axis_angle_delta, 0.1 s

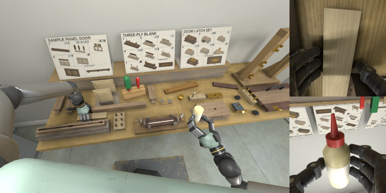R 435 -223 1087, 89 45 10, -45 89 -1, 37, tips 0 -28 145, 23 26 146, 0 27 146, -23 26 146. L 496 482 838, -4 0 -100, 98 22 -3, 62, tips 0 41 145, 23 -39 147, 0 -38 146, -23 -38 146. Base. Head 7 52. Camera 128 9 1622, 61 8 -79, 12 -99 0

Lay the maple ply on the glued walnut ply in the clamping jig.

right position: 0.1 0.0 0.0; gripper: 2.3; thumb: 0.0 3.0 -1.2; index: 0.0 -2.0 -0.7; middle: 0.0 -1.8 -0.5; ring: 0.0 -1.9 -0.7
left position: 0.1 0.0 0.0; rotation: -0.12 0.99 -0.10 0.2; gripper: 6.4; thumb: 0.0 0.2 0.1; index: 0.0 0.0 0.0; middle: 0.0 0.1 0.0; ring: 0.0 0.1 0.0
base: 0.0 0.0 0.0
